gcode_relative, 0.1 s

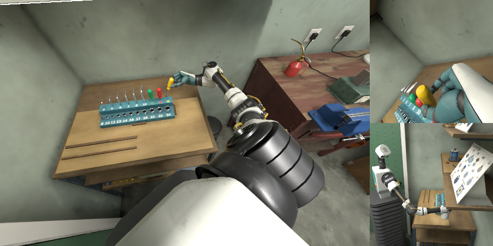R 534 -403 171, 21 96 -19, 98 -21 3, 10, tips 15 29 124, 15 64 125, 7 44 66, -10 41 59, -22 41 53. Base. Head -43 55. Camera 45 -56 658, 42 -38 -83, -68 -74 0

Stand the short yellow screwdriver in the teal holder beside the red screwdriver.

G91 G1 X-0.1 Y0.3 Z-0.6 A0.0 B0.0 C0.0 S0.0
